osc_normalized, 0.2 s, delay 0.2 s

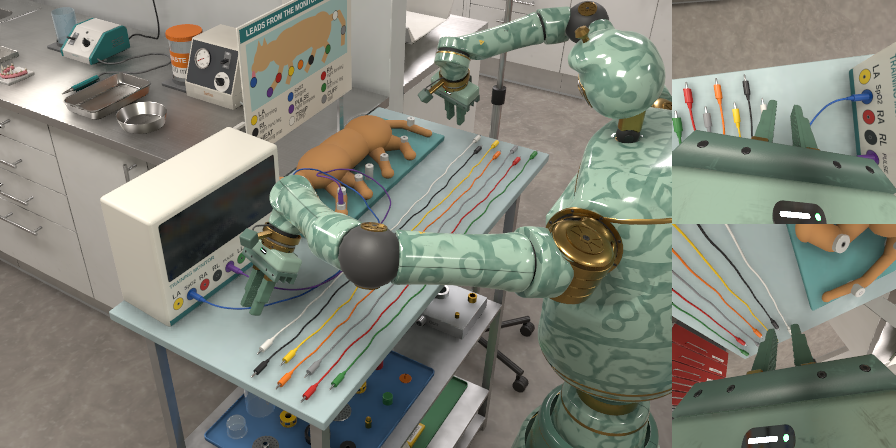R 545 -355 132, 8 -36 -93, 97 -18 16, 21. L 571 413 85, 15 51 -85, 94 -34 -5, 21. Base. Camera -141 1184 1003, 46 -67 -58, -83 -55 -2

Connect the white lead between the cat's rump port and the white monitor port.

[-0.003, -0.277, -0.120, -0.124, 0.103, 0.087, 0.63, -0.060, 0.004, -0.039, -0.039, -0.008, 0.177, 0.61, 0.000, 0.000, 0.000]
